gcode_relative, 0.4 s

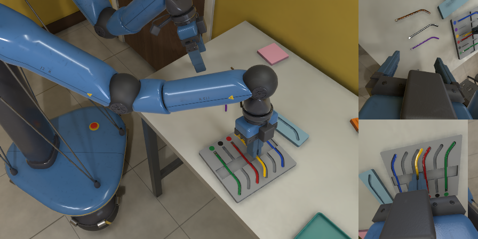R 700 -311 38, 10 -17 -98, -83 -55 1, 5. L 560 -44 110, 36 -20 -91, -4 -98 20, 94. Camera 514 -757 784, -1 59 -81, 100 2 0

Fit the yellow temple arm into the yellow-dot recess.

T1 G91 G1 X6.6 Y4.1 Z-3.0 A0.0 B0.0 C0.0 S0.0
T2 G91 G1 X0.0 Y-0.1 Z0.0
